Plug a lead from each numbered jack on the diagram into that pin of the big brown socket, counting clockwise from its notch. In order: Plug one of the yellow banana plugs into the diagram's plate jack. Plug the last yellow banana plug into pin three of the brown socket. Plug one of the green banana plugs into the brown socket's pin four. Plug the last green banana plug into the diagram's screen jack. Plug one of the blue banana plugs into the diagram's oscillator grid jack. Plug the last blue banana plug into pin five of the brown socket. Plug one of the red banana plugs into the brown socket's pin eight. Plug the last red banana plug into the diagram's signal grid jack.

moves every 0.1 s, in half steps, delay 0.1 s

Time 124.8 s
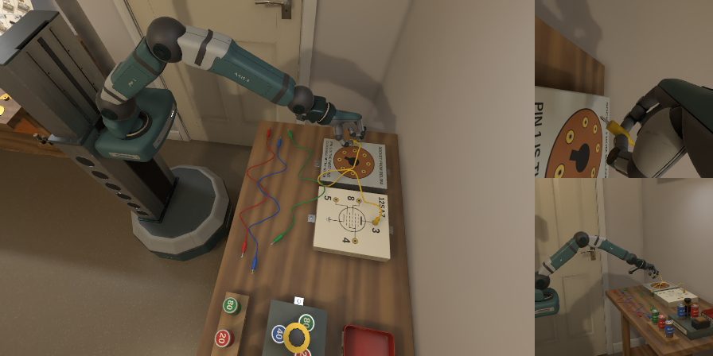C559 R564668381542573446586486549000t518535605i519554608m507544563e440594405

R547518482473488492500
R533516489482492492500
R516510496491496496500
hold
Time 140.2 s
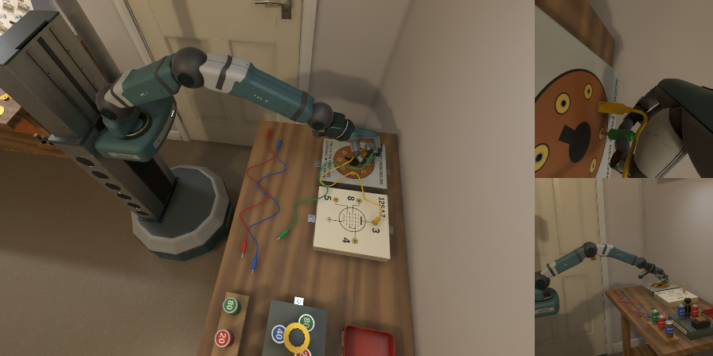C559 R575676370539572442587492549000t514535607i519554609m507544563e449608400

R496508500491496496500t507524482i507474477
R496512497485492492500t507525482i507473477
R498514496487494493500
R497516495
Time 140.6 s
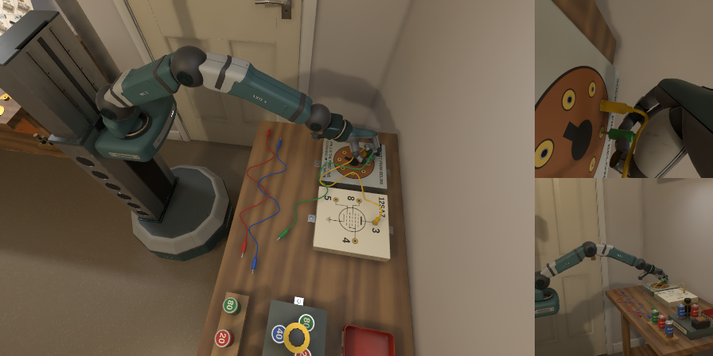C559 R575676370544567439585491552000t515535607i519554609m507544563e448607401

R495518496
R495520498
R495518503
R496522505
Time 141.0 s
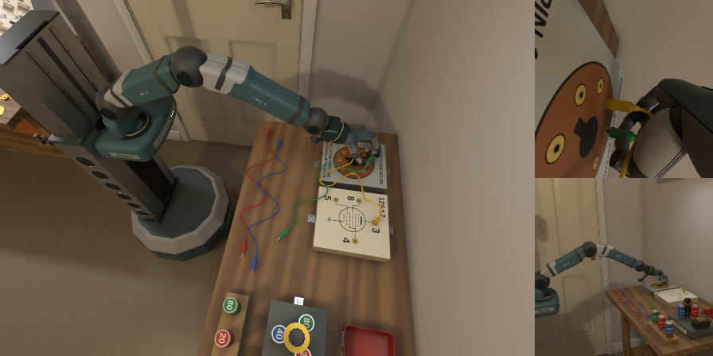C559 R575677370546564438584491553000t516535606i519554609m507544563e448608400

R497524504
R499526503
R500528500
R501530497
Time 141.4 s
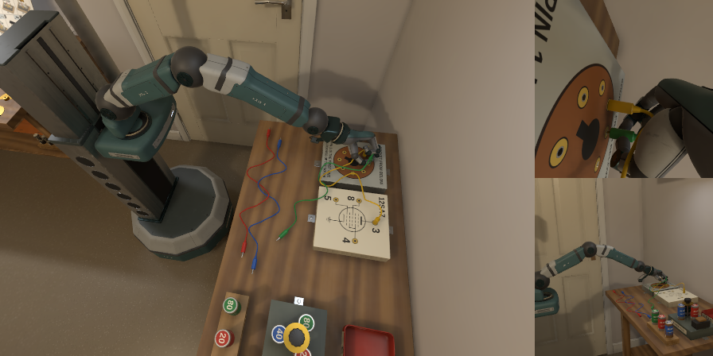C559 R575677370546564438584490553000t514535606i519554609m507544563e449608401

R497528495
R494528494
R493526495
R491526496
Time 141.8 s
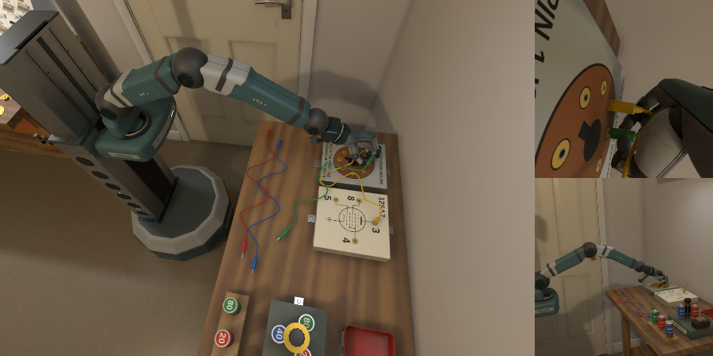C559 R575678370546564438584490553000t514536606i519554609m507544563e449609400

R493526499
R494526501
hold
R497520499
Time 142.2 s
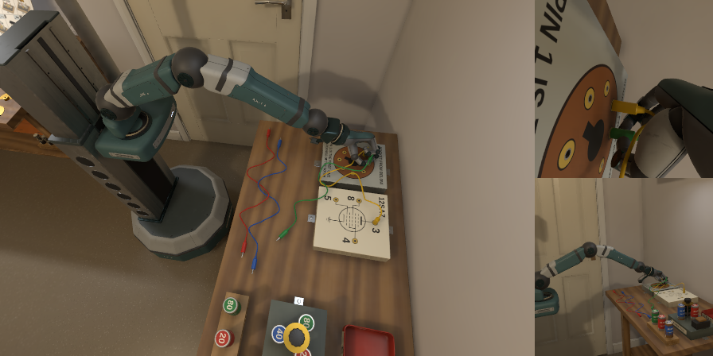C559 R575679370546564438584490553000t514536606i519554609m507544563e449609400

hold
hold
R498512496t507523485i506475479
R499506498t505515495i504483489m500500502
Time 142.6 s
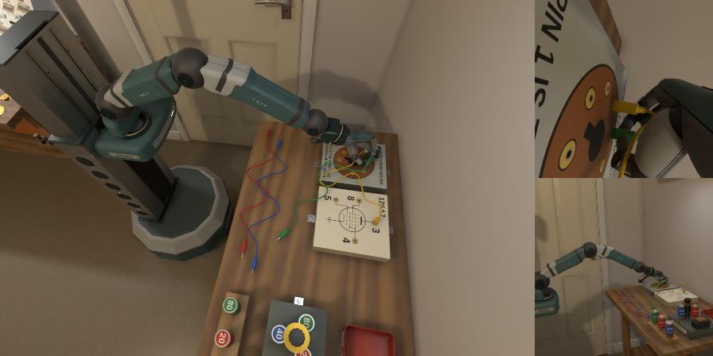C559 R575679370546564438584490553000t514536606i519554609m507544563e449609400

R497500499t502494506i499507503m500500506
R493494504t501479508i497527506m500499506
R490486507499498503500t499478506i496531505m500499509
R490474510m500500507
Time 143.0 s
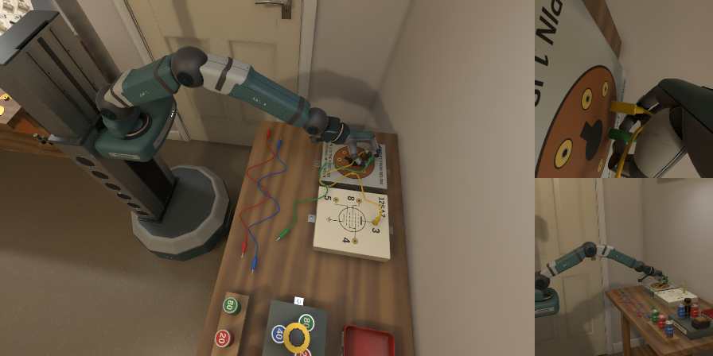C559 R574678370545565439584491553009t515529612i517562612m507544568e448608401

R481454508507502501500t499491500i499508500m500500506
R470438503515508503500m500500502
R453426489522516504500
R437426472526522506500t501499500i500499500m500500499
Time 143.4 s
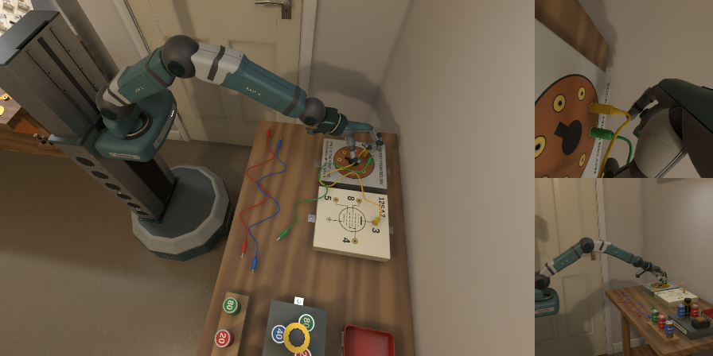C559 R570669372543568441586490551038t514511614i515584615m507543575e444600402

R429440456527526508500t501500500
R426462447526528506500
R427482439525528505500
R427494435525530505500
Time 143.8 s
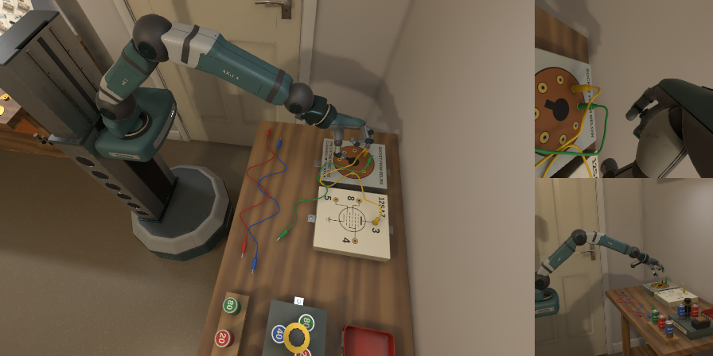C559 R555657365530581449594486532038t515510614i515583615m507543575e433587400

R429504431525530505500
R432512432522530504500
R435518433522530504500
R436522432522532504500
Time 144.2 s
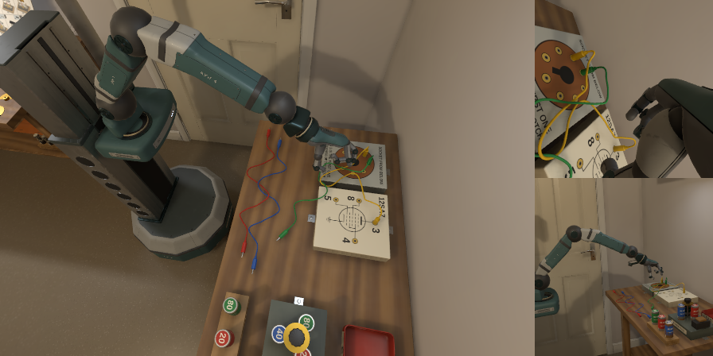C559 R540658352518590459598484508038t515510614i515583615m507543574e425581396

R439526433522532502500
R439530433522532502500
R440532435521532500500
R441536436521532500500
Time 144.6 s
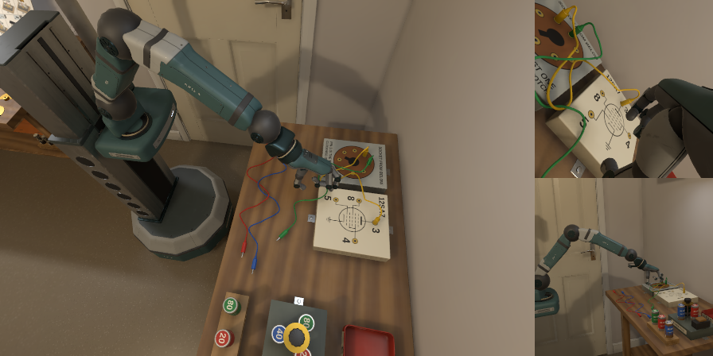C559 R526663338508596472597487482038t515510614i515583615m507543574e421580391

R443538435521532500500
R444542437521532500500
R445546439520534499500
R447548444518532500500
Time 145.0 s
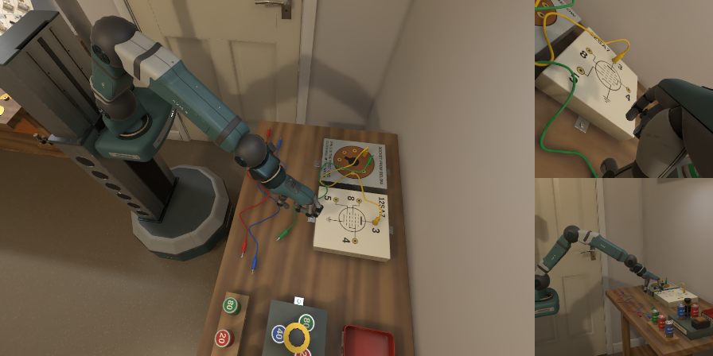C559 R514672326503599486590491457038t515510614i515583615m507543574e419581385

R458544455515526499500
R470534469511518499500
R484520483504510500500
R494506492
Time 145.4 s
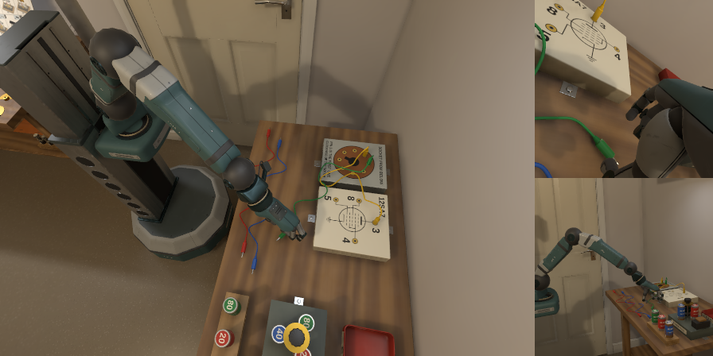C559 R505681317502600497580496440038t515510614i515583615m507543574e419584380

hold
hold
R502504504500498500500t500503496i501495493
R504510507t501505493
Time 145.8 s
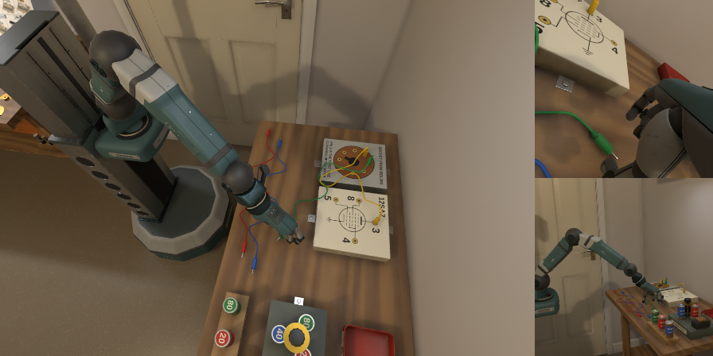C559 R504682316502600497579497439038t515510614i515583615m507543574e419584379

R504514512500498500500i501496494
R503514510498496501500t501504496i501496498
R501514506t501505498i501496499
R501514502500500500500i500495500
